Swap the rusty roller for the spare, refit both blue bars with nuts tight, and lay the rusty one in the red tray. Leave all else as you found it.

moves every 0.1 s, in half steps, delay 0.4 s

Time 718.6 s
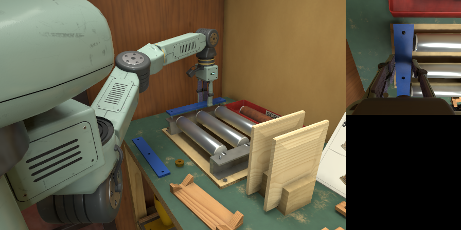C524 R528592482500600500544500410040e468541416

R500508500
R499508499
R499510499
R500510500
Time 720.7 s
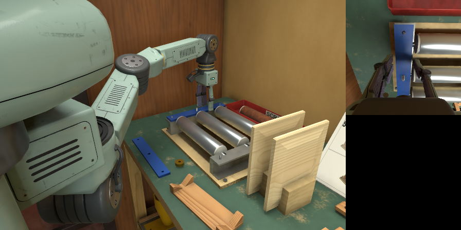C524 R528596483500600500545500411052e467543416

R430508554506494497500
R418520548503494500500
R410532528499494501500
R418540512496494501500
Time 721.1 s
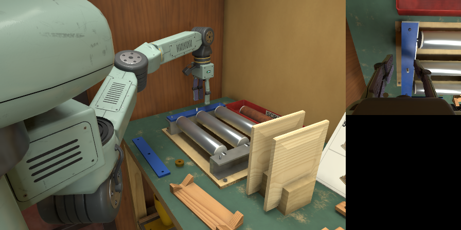C524 R524590485501600501545501411052e465540416

R433546503493494501500
R459542498
R480534500497498503500
R494518500499500501500
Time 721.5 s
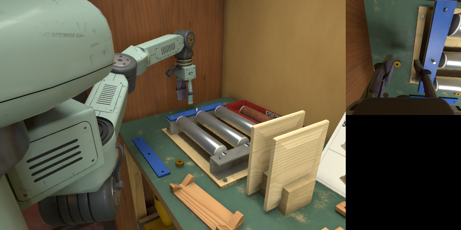C524 R508593495501600504549503413052e456542417

hold
hold
R500500500
hold
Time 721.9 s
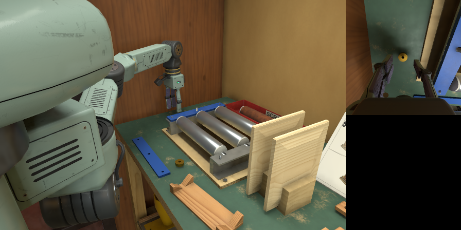C524 R495603495500600500552500414052e449546418

R500508500500500500490
R500522500
R499530501
R499532501
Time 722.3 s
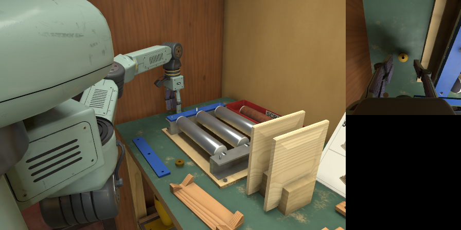C524 R495604495500600500552500414052e448546418

R500528500
R501522499
R501516499
R500508500
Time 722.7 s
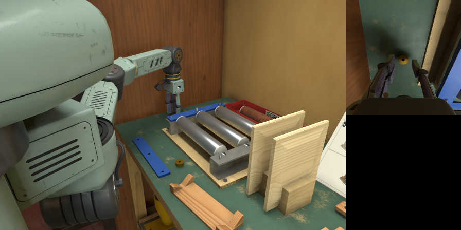C524 R495608495500600500552500414042e448548418

hold
hold
R500500500500500500460
R500500500500500500460
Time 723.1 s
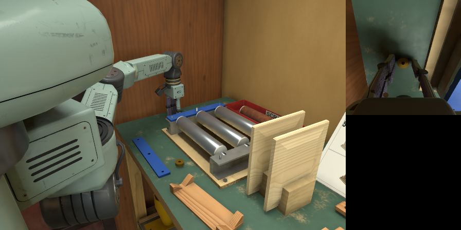C524 R495613495500600500552500414042e447550418

R500500500500500500460
R501500501500500500462
hold
R500500500
hold
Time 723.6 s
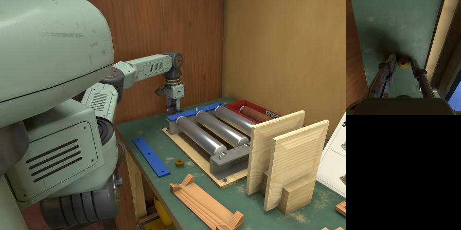C524 R495613495500600500552500414038e447550418

hold
R500496500
R500480500
R503462497500502500500
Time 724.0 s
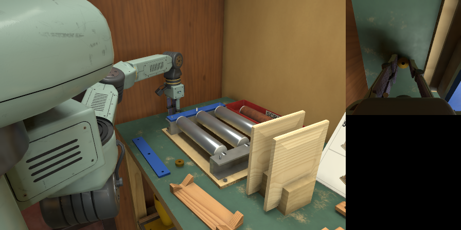C524 R495613495500600500552500414028e447551419

R512440489500510500500
R526422481500520500500
R542418466499526501500
R556426454499530501500
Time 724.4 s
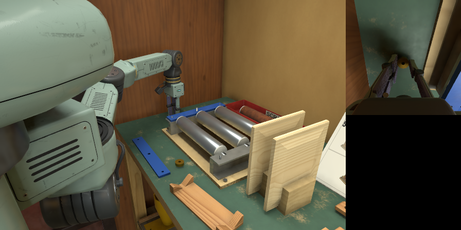C524 R495610495500600500551500414028e447550418

R566442448500530500500
R569458445500528500500
R558478453500522500500
R545496466499512499500
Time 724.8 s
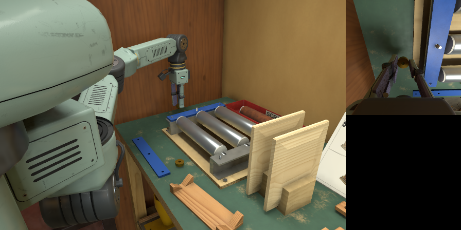C524 R500596491500600500540500408028e449542417

R526512481499506499500
R509520492
R501514499
R500506500
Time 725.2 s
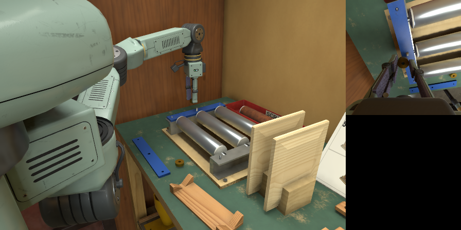C524 R514586480499600501520501402028e453536415

hold
hold
hold
hold
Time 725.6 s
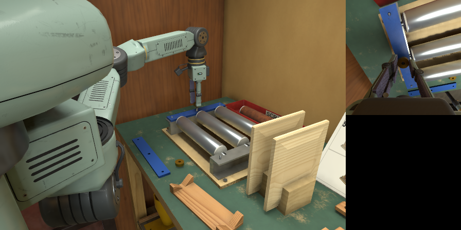C524 R518589477500600500518500402028e453537415

R499498501
hold
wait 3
R497504500
R497506500
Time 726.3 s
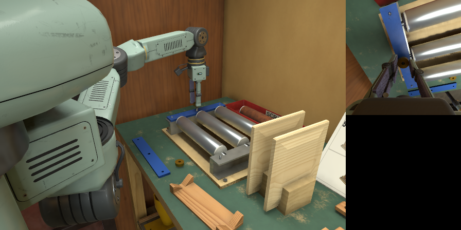C524 R518589477500600500518500402028e453537415

R500508500
R500510500
R500510500
R500510500
R500510500
hold
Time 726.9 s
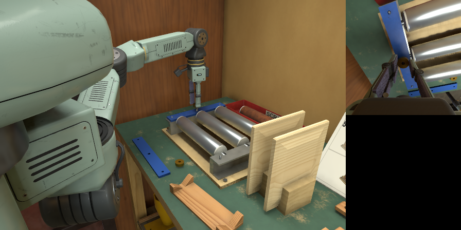C524 R517591477500600500518500402028e452537415

R500502500
hold
hold
R499500501499550501500
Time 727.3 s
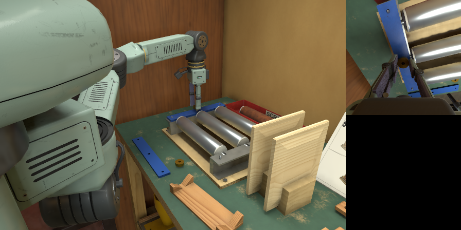C524 R518593477500600500518500402028e452538415

R499500501499600501500
R500500500500616500500
R500500500500618500500
R500500500500616500500
R500500500500616500500
